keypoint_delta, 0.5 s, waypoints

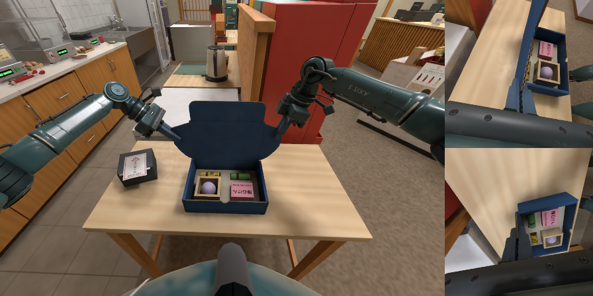R 179 340 449, -27 96 1, -4 0 -100, 2. L -154 358 460, 71 70 -2, -3 0 -100, 2. Base. Camera 535, 0 66 75, 100 0 0

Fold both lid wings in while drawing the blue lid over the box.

R498500483505500509498500519 L503503471500500539493500529 B500500500
